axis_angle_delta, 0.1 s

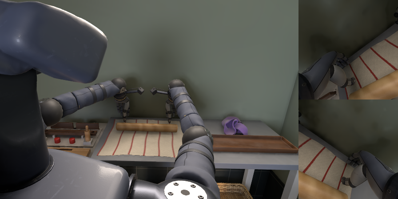R 783 -197 901, 0 0 -100, 100 9 0, 50, tips 15 14 124, 21 79 125, 4 79 125, -12 80 122, -28 82 110. L 761 31 901, 0 0 -100, -100 -9 0, 50, tips 15 -14 124, 21 -79 125, 4 -79 125, -12 -80 122, -27 -82 110. Base. Camera -140 -194 1320, 94 11 -33, 12 -99 2

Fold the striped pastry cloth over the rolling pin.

right position: 0.0 0.0 -1.7; gripper: 5.0; thumb: 0.0 0.0 0.0; index: 0.0 0.0 0.0; middle: 0.0 -0.1 0.0; ring: 0.0 0.0 0.0; little: 0.0 0.0 0.0
left position: 0.0 0.0 -1.8; rotation: 0.61 0.75 -0.25 0.1; gripper: 5.0; thumb: 0.0 0.0 -0.1; index: 0.0 0.0 0.0; middle: 0.0 0.0 0.0; ring: 0.0 0.0 0.0
base: 0.0 0.0 0.0
